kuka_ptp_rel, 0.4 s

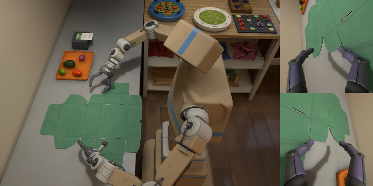R joints 68 52 -84 88 -25 9 106, 539 -203 41, 48 67 -56, 78 -3 63, 71, tips 0 -44 146, 0 44 147. L joints 50 50 -53 90 -43 2 81, 528 205 46, 48 -67 -57, -64 17 -75, 70, tips 0 43 146, 0 -44 147. Torso joints 438. Base. Camera 225 843 1219, 3 -65 -76, -100 -5 0

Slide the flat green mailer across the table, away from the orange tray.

R: PTP_REL {A1 -5.31, A2 6.99, A3 2.18, A4 9.56, A5 1.82, A6 0.05, A7 5.23}
R: GRIP(78.0)
L: PTP_REL {A1 -5.76, A2 6.88, A3 1.24, A4 11.95, A5 2.01, A6 0.33, A7 -2.10}
L: GRIP(77.5)
